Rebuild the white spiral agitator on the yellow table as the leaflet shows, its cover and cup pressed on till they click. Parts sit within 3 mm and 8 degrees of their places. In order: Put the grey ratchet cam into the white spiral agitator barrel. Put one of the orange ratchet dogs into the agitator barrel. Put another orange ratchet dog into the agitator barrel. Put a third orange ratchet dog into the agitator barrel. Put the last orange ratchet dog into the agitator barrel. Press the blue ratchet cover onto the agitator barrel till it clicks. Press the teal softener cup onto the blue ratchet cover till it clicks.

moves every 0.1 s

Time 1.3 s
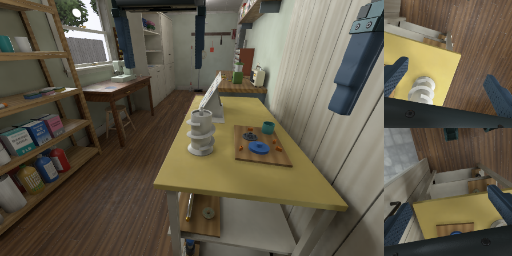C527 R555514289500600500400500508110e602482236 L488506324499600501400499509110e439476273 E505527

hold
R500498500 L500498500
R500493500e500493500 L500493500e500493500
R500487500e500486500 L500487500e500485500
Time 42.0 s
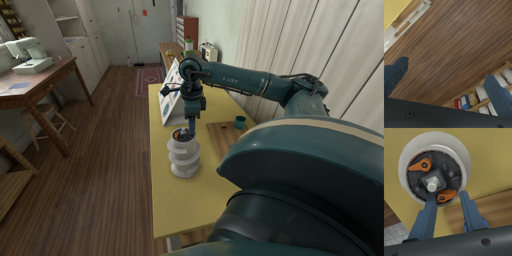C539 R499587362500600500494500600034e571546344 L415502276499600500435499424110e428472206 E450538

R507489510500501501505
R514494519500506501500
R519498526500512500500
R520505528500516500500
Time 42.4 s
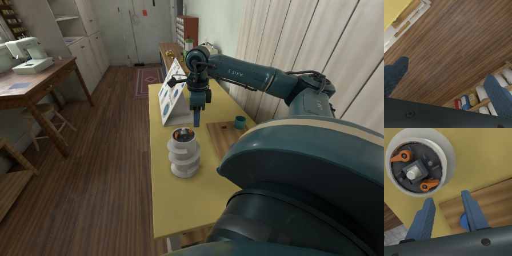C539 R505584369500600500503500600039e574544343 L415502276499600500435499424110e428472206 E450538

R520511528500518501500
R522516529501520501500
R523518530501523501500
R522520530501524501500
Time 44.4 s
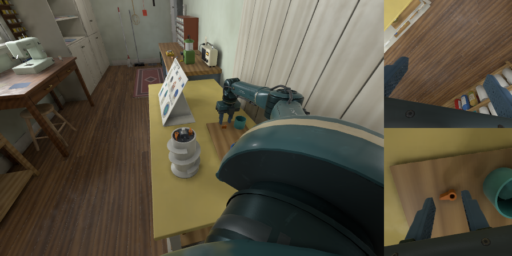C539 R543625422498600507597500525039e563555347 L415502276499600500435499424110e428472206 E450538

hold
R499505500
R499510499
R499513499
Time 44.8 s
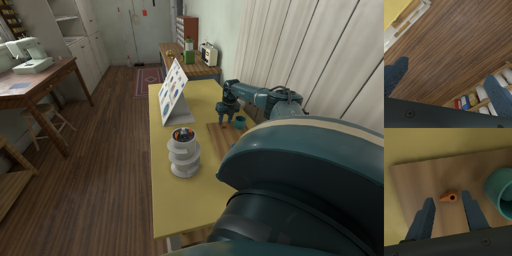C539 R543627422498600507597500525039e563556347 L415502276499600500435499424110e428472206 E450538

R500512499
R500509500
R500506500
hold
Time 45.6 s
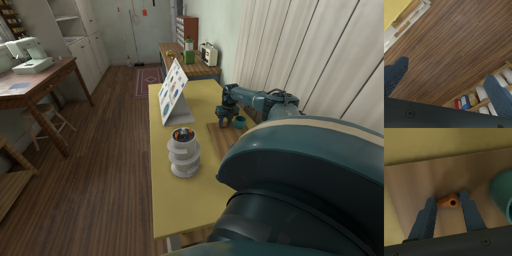C539 R543631422498600507597500525034e562558347 L415502276499600500435499424110e428472206 E450538

R500500500500500500495
R500500500500500500495
R500500500500500500495
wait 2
R500499500500500500495
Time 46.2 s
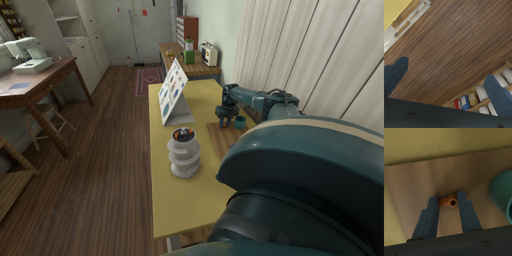C539 R543631422498600507597500525027e562558347 L415502276499600500435499424110e428472206 E450538

R500494500
R500488500
R500483500
R500482500
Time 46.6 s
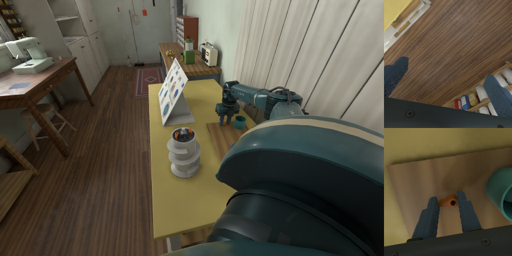C539 R543627422498600507597500525027e564556347 L415502276499600500435499424110e428472206 E450538

R499489500
hold
R500500500
hold
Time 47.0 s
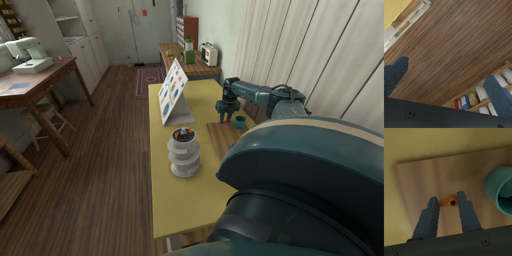C539 R542624422498600507597500525027e564555347 L415502276499600500435499424110e428472206 E450538

R500499499
R495495495
R489490489
R483484482500501500500
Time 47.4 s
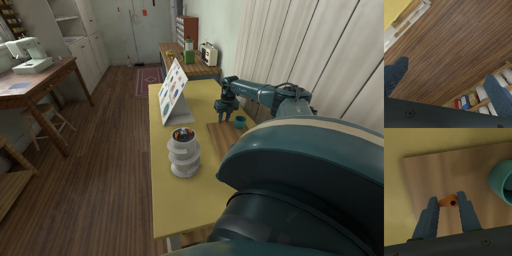C539 R539621418499600507597499525027e567553346 L415502276499600500435499424110e428472206 E450538

R478479476500502500500
R471473470499503501500
R467470466499504501500
R464467463499504500500
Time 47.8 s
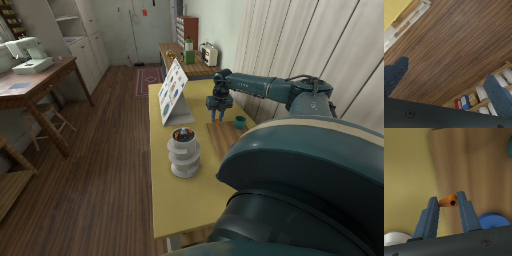C539 R527609405499600508598499520027e574547343 L415502276499600500435499424110e428472206 E450538

R464466462499504500500
R464466462499505501500
R463466462499505501500
R463466462499505500500
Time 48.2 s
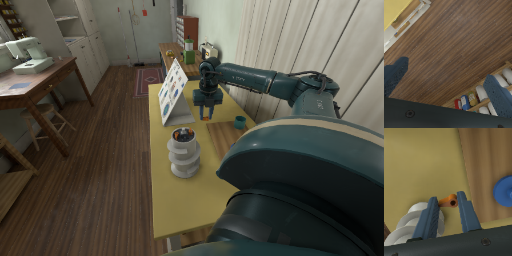C539 R514596391499600508599500514027e575544342 L415502276499600500435499424110e428472206 E450538

R463468463499504500500
R467472466499504500500
R470477469499503500500
R472481472499503500500e481503510
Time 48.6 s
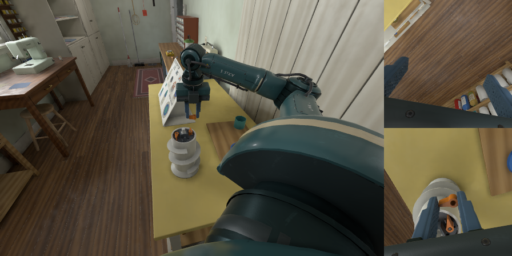C539 R498582375500600508600500507027e569547346 L415502276499600500435499424110e428472206 E450538

R473485473e478504510
R477490476499501500500
R483498481499501500500
R490506489
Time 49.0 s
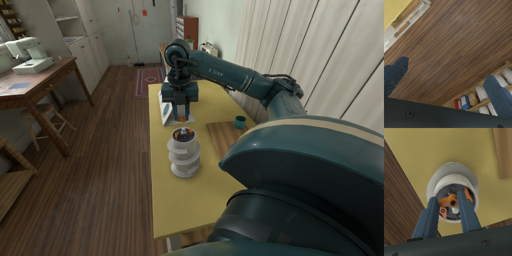C539 R490579365500600507600500505027e561549349 L415502276499600500435499424110e428472206 E450538

R496512496
R499514499
R500511500
R500506500
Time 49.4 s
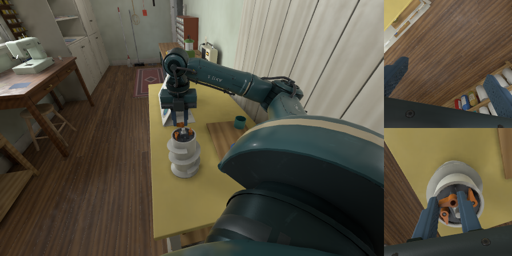C539 R489584365500600507600500505027e561550349 L415502276499600500435499424110e428472206 E450538

R500502500
hold
hold
R500504500500501500500
R499507500500502500500
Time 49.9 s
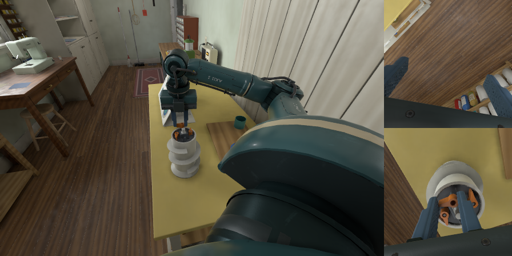C539 R489585365500600507600500505027e561550349 L415502276499600500435499424110e428472206 E450538

R499509500
R500509500
R500508500
R500506500
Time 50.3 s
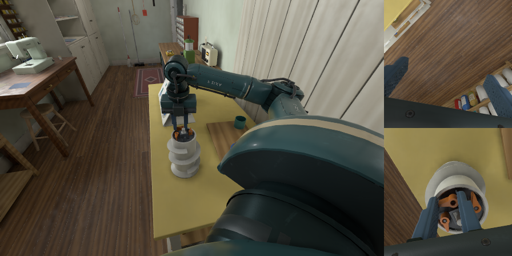C539 R489589365500600507600500503027e561551349 L415502276499600500435499424110e428472206 E450538

R500504500
hold
hold
R500501500500500500510
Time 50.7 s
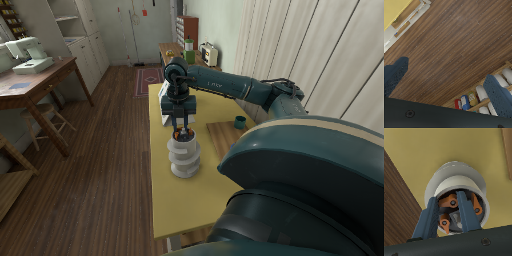C539 R489590365500600507600500503027e562551349 L415502276499600500435499424110e428472206 E450538

R500501500500500500507
hold
hold
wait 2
R500495501
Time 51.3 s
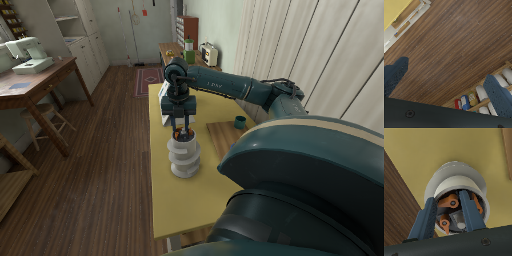C539 R489590365500600507600500503034e562551348 L415502276499600500435499424110e428472206 E450538

R500487500
R503483500
R510487502
R520492504499502500505
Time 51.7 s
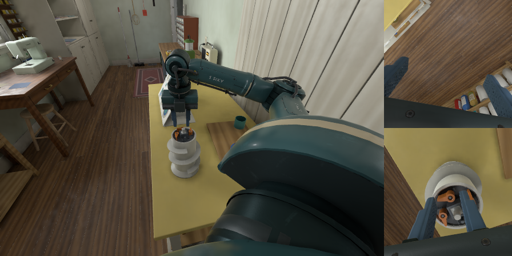C539 R490585365500600507600500504034e563549348 L415502276499600500435499424110e428472206 E450538

R531495506498505500500
R538498507498507500500
R539502507497507500500
R542509507496509500500
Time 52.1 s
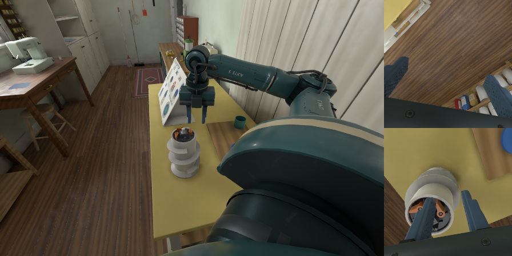C539 R505584368500600504600500495039e576543342 L415502276499600500435499424110e428472206 E450538

R548516508495512501500
R552522509494515501500
R556528510494517501500
R556531510494516502500
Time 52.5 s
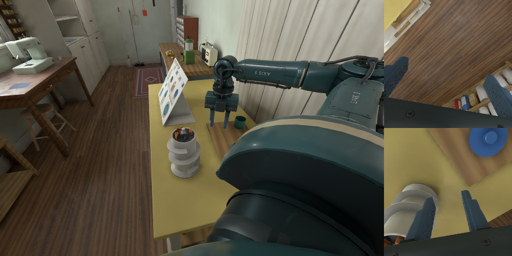C539 R528593372499600495596500474039e589531330 L415502276499600500435499424110e428472206 E450538

R556532510494516502500e514487481
R557533511494517502500
R556533511495516503500
R554532510496513502500
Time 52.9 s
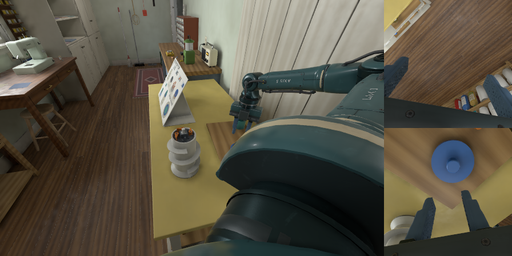C539 R552608376492599486587500451039e593527323 L415502276499600500435499424110e428472206 E450538

R550529509497511502500
R544526508498508501500
R536522507499505500500
R524518505499503500500
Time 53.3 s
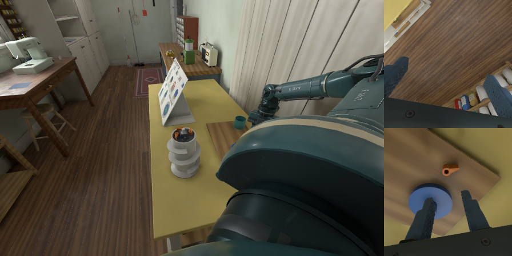C539 R571620380488598483580500441039e593528325 L415502276499600500435499424110e428472206 E450538

R513515503
R504511501
R501505500
R500501500
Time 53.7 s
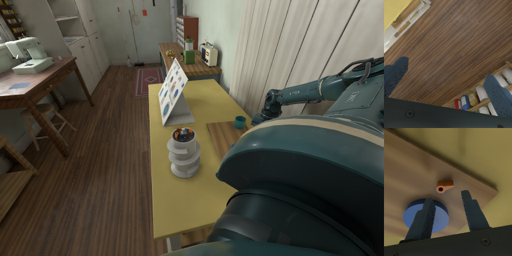C539 R574624380487598483580500440039e592530326 L415502276499600500435499424110e428472206 E450538

hold
R500500500
R500503500500499500500
R500508501500498500500
R499512501500498500500
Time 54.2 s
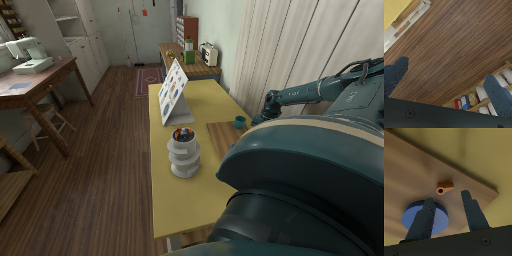C539 R574625381488598483580500440039e591531327 L415502276499600500435499424110e428472206 E450538

R499513502501498500500
R500511501
R500508500500499500500
R500504500
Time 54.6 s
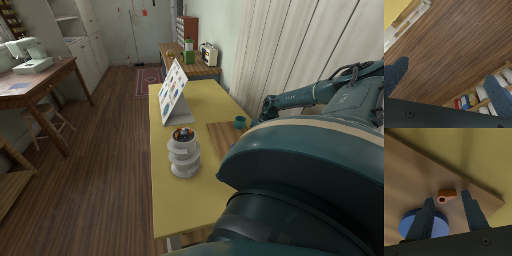C539 R574631381488598483582500442039e590533329 L415502276499600500435499424110e428472206 E450538

R500502500
hold
hold
R500500500500500500495
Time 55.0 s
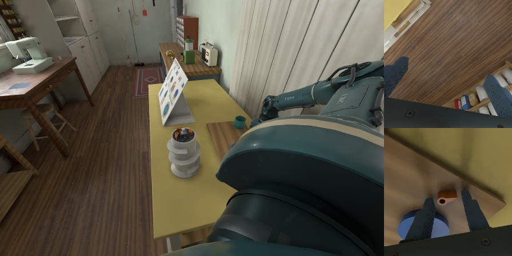C539 R574631381488598483582500443039e590533329 L415502276499600500435499424110e428472206 E450538

hold
R500500500500500500495
hold
R500500500500500500495
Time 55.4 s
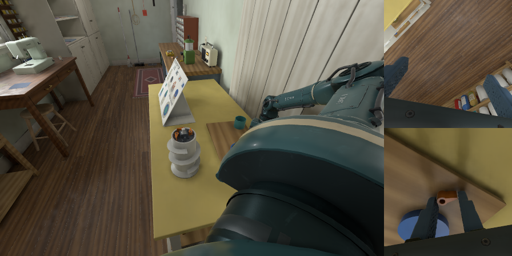C539 R574631381488598483582500443027e590533329 L415502276499600500435499424110e428472206 E450538

hold
R500500500500500500495
hold
R500496500500500500495
R500490500
R500485500
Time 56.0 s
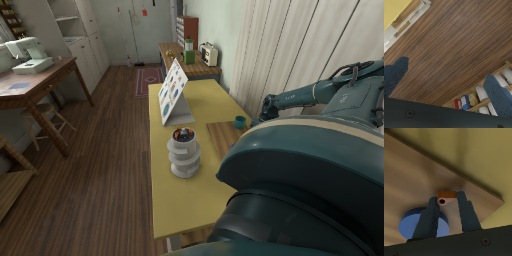C539 R574629381488598483582500443027e590532328 L415502276499600500435499424110e428472206 E450538

R500482500
R500485500
hold
hold
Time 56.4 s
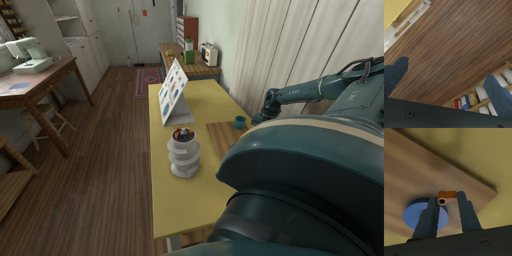C539 R574624381488598483582500443027e592530327 L415502276499600500435499424110e428472206 E450538

hold
hold
R493495497e503499496
R484490494500499500500e505499494
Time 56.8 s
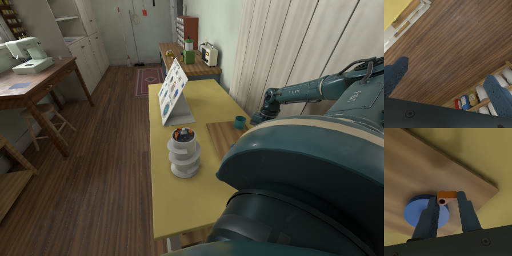C539 R572622380488598483582500443027e592530326 L415502276499600500435499424110e428472206 E450538

R476484491500497500500e505496493
R469480488500495500500e503492494
R461475486500492500500e502492495
R455471483499490500500
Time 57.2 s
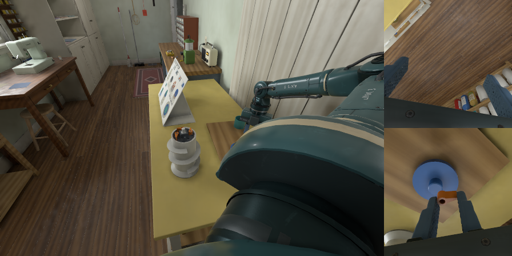C539 R557612375490598483587500451027e594527323 L415502276499600500435499424110e428472206 E450538

R451468482499488501500
R451468481499486501500
R449468480500484500500
R450468480500484500500
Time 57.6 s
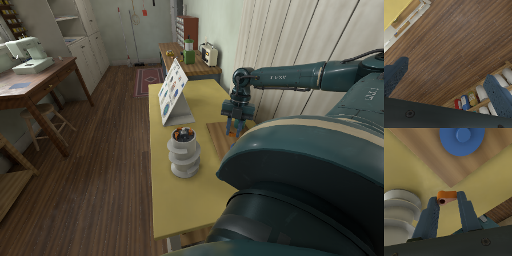C539 R539600367494598481595500468027e592527325 L415502276499600500435499424110e428472206 E450538

R451468481499485501500
R450468481499485501500
R451471481499486500500
R453474482500487500500
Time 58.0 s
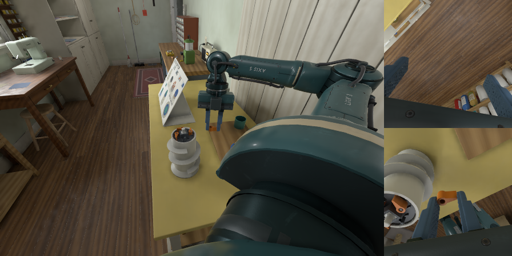C539 R515584358499598481600500492027e585535334 L415502276499600500435499424110e428472206 E450538

R457479484500489500500
R462485486499491500500
R467492488499494500500e469516520
R471497489500496501500e474511514
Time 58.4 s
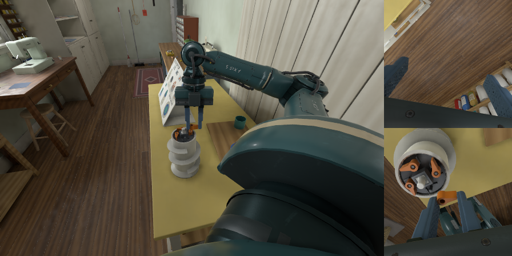C539 R500579353501598481600500504027e571545344 L415502276499600500435499424110e428472206 E450538

R480505492e483508508
R490513496e492506503
R497515499e499501500
R499512500500500500500
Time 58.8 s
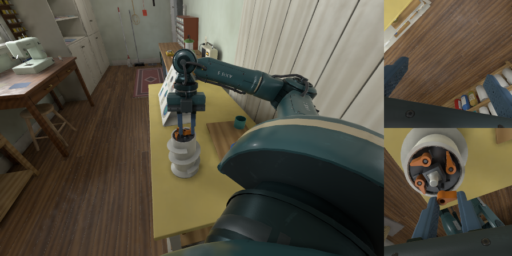C539 R495583351501598481600500505027e567548347 L415502276499600500435499424110e428472206 E450538

R500506500
hold
hold
R501504500
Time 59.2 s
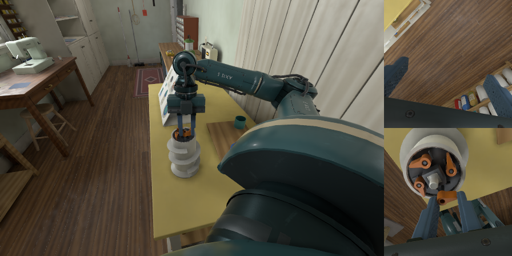C539 R495584351501598481600500505027e567548347 L415502276499600500435499424110e428472206 E450538

R501508500
R501509500
R500509500
R500508500
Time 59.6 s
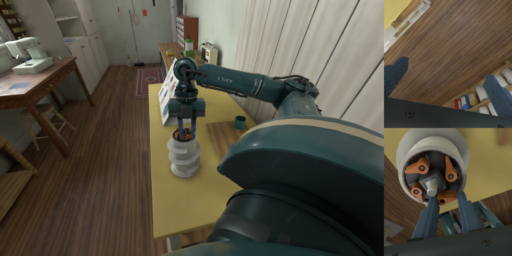C539 R496588351501598481600500505027e568548346 L415502276499600500435499424110e428472206 E450538

R500507500
R500504500
hold
hold
R500501500500500500510
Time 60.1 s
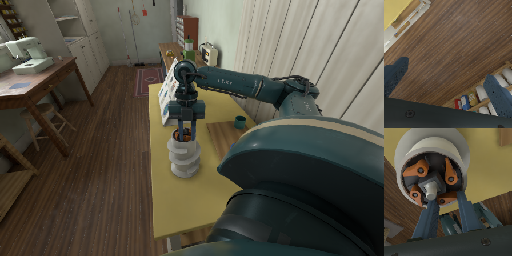C539 R496589351501598481600500505027e568548346 L415502276499600500435499424110e428472206 E450538

R500501500500500500507
hold
hold
hold
hold
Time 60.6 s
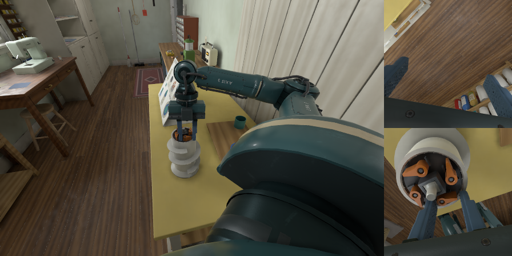C539 R496590351501598481600500505034e568548346 L415502276499600500435499424110e428472206 E450538

R500495500
R500486500
R501480501
R503478502
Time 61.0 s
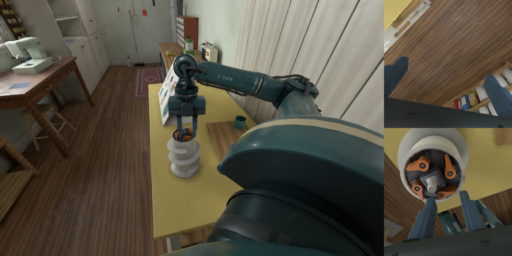C539 R496585351501598481600500505034e568547346 L415502276499600500435499424110e428472206 E450538

R511482505500500500508
R521490509
R529499512501499500500
R533507514
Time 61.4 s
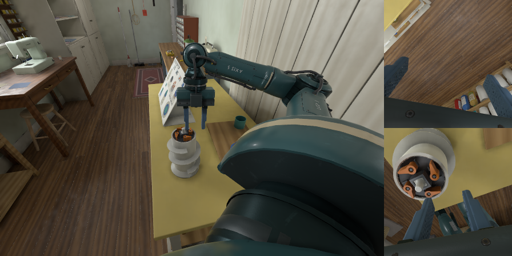C539 R504580355501598481600500505042e574543343 L415502276499600500435499424110e428472206 E450538

R535515516502499500500
R539522518503498500500
R543529520504498500500
R546534521504498500500
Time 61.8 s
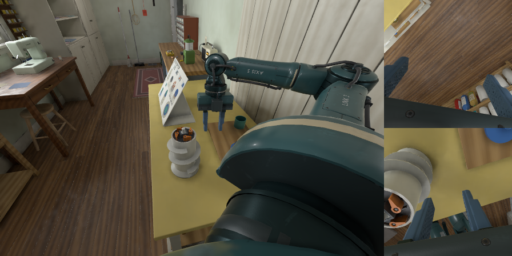C539 R520589362501599485600500508042e586535333 L415502276499600500435499424110e428472206 E450538

R546537521504498500500
R546537521504498500500
R545536520503498500500
R544534519503498500500
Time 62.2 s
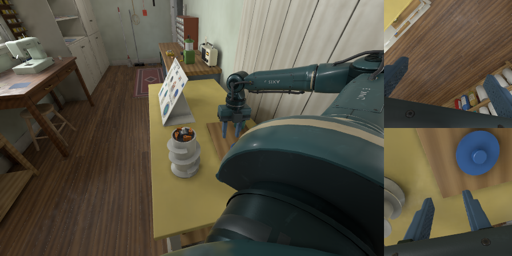C539 R540606371501599489599500511042e591528327 L415502276499600500435499424110e428472206 E450538

R537530516
R529525513
R519520509501500499500
R510516504
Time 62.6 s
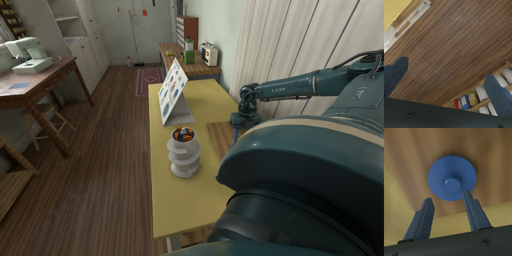C539 R552616376501600490599500512042e591528327 L415502276499600500435499424110e428472206 E450538

R504511501
R501505501
hold
hold
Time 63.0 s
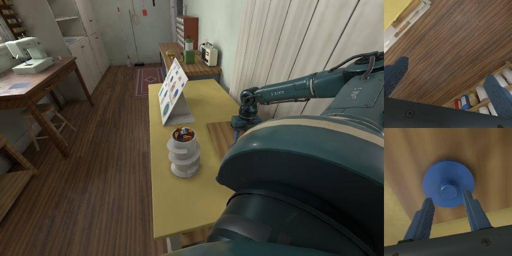C539 R554620377502600491599499512042e590528327 L415502276499600500435499424110e428472206 E450538

hold
hold
R501507499
R502514499
R502518500
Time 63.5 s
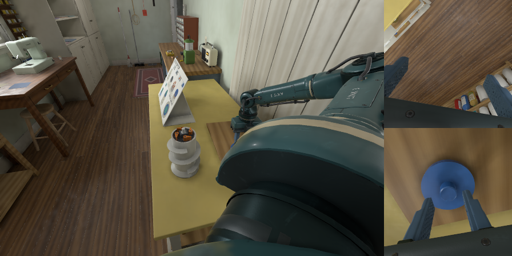C539 R554622377502600491599499512042e590529328 L415502276499600500435499424110e428472206 E450538

R501517500
R500513500501500500500
R500509500
R500505500
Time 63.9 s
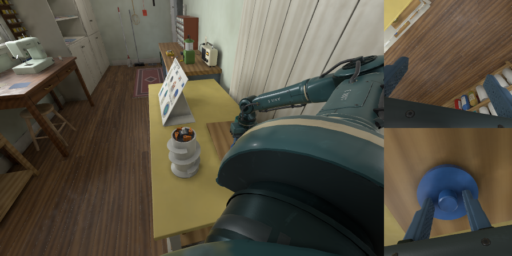C539 R554628377501600492599500512042e589531330 L415502276499600500435499424110e428472206 E450538

hold
R500501500500500500460
R500501500500500500460
R501501500500500500460
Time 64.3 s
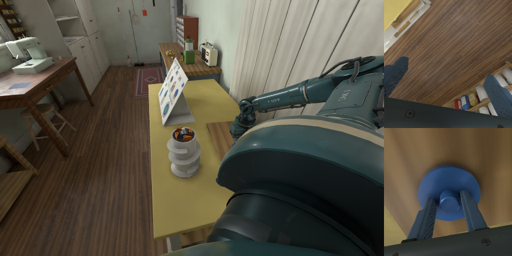C539 R554629377501600492599500512033e589531330 L415502276499600500435499424110e428472206 E450538

hold
hold
hold
R500500500
R500494500
